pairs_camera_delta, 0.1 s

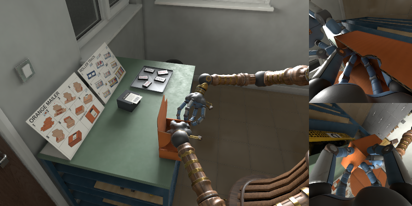R 194 104 1222, -42 87 -25, -36 -42 -84, 41, tips 0 -39 179, 40 0 179, -7 21 170, -51 2 183. L 137 157 1221, 7 -3 100, 56 83 -2, 17, tips 0 15 178, 24 -6 182, 8 -22 181, -17 0 179. Base. Camera 1783, -2 -74 -67

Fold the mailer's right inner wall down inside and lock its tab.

R: position x=+0 y=-5 z=-1 rotation rx=+2.9 ry=+7.3 rz=-5.2 grip=+11 thumb thumb_x=+0 thumb_y=+0 thumb_z=+0 index index_x=+0 index_y=+0 index_z=+0 middle middle_x=+6 middle_y=+15 middle_z=+7 ring ring_x=+10 ring_y=-2 ring_z=-4 | L: position x=+1 y=+3 z=+5 rotation rx=-0.2 ry=+0.0 rz=+0.1 grip=+16 thumb thumb_x=+0 thumb_y=+17 thumb_z=+7 index index_x=+4 index_y=-4 index_z=+1 middle middle_x=-2 middle_y=+1 middle_z=-1 ring ring_x=-2 ring_y=+2 ring_z=+1 | base forward=+0 left=+0 turn_left=+0.0
